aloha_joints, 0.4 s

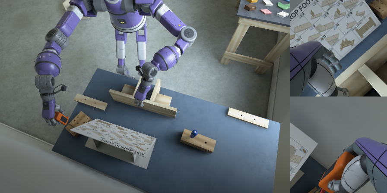R joints 114 20 -70 37 61 -61 24, 768 -205 270, 6 4 -100, 100 -8 5, 35, tips 18 24 124, 22 74 126, 2 74 126, -12 60 120. L joints 92 55 -73 102 60 -56 27, 568 195 147, 0 0 -100, -92 38 0, 44, tips 15 -18 125, 21 -76 125, 4 -76 126, -13 -77 121. Torso joints 423. Base. Camera 1008 358 1194, -40 -12 -91, -13 99 -8
[1.606, 0.962, -1.266, 1.783, 1.043, -0.981, 0.479, 0.46, 0.015, -0.018, 0.125, 0.021, -0.076, 0.125, 0.004, -0.076, 0.126, -0.013, -0.077, 0.121, 1.989, 0.341, -1.228, 0.651, 1.057, -1.065, 0.411, 0.36, 0.018, 0.024, 0.124, 0.022, 0.074, 0.126, 0.002, 0.074, 0.126, -0.012, 0.060, 0.120, 0.423, 0.000, 0.000, 0.000]

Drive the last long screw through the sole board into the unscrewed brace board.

[1.537, 0.940, -1.319, 1.727, 0.966, -0.871, 0.499, 0.46, 0.015, -0.017, 0.125, 0.021, -0.076, 0.125, 0.004, -0.076, 0.126, -0.013, -0.077, 0.121, 1.990, 0.343, -1.228, 0.657, 1.056, -1.068, 0.414, 0.20, 0.022, 0.073, 0.098, 0.020, 0.037, 0.111, 0.004, 0.051, 0.118, -0.012, 0.066, 0.121, 0.423, 0.000, 0.000, 0.000]
